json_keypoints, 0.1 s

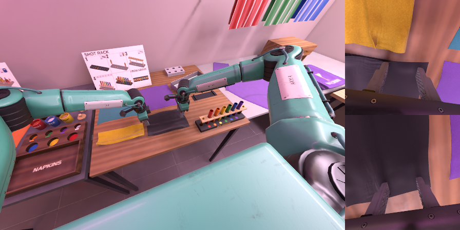R 578 -247 844, 8 3 -100, 100 -6 8, 50. L 592 -26 844, 9 -11 -99, 99 -5 9, 50. Base. Camera 128 -28 1421, 60 -22 -77, -35 -94 0
{"right": {"points": [568.8, -250.5, 963.1, 543.7, -245.4, 840.8, 612.9, -249.6, 846.2]}, "left": {"points": [581.5, -12.9, 963.1, 626.8, -28.0, 847.6, 556.7, -24.7, 841.1]}, "base": [0.0, 0.0, 0.000]}

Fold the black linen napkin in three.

{"right": {"points": [569.0, -251.2, 963.5, 552.7, -246.5, 841.9, 604.0, -249.6, 845.9]}, "left": {"points": [581.5, -12.9, 963.7, 613.7, -27.3, 846.8, 569.5, -25.2, 842.8]}, "base": [-0.2, 0.0, 0.000]}
